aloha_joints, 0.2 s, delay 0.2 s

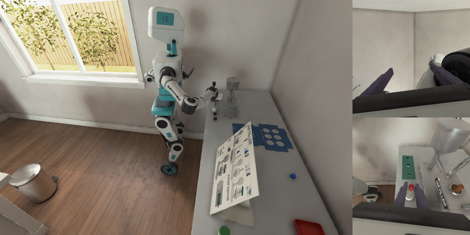R joints 68 60 -85 120 -94 39 -17, 429 -72 98, 22 68 -70, 95 -31 0, 25. L joints -59 -8 20 137 -22 85 -50, 179 189 328, 44 -46 77, -79 22 58, 128. Torso joints 378. Base. Camera 233 -1278 823, -10 79 -60, 99 8 -6
[-1.032, -0.137, 0.349, 2.386, -0.391, 1.476, -0.877, 1.00, 1.191, 1.039, -1.487, 2.100, -1.647, 0.686, -0.295, 0.20, 0.378, 0.000, 0.000, 0.000]

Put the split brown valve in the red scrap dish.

[-1.032, -0.137, 0.350, 2.386, -0.390, 1.478, -0.878, 1.00, 1.217, 1.046, -1.468, 2.117, -1.626, 0.715, -0.280, 0.28, 0.378, 0.000, 0.000, 0.000]
